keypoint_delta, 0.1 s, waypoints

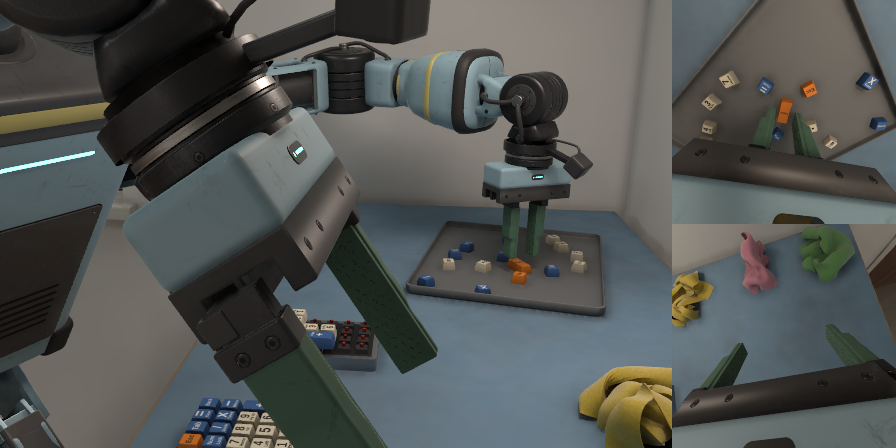R 26 153 261, 56 83 -9, -15 -1 -99, 110. L 263 325 983, 0 100 -1, -94 -1 -33, 25. Base. Camera 363, 0 28 96, 100 -1 0

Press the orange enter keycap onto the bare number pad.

R500500499500500501501501501 L499502499502500502502500502 B499500500
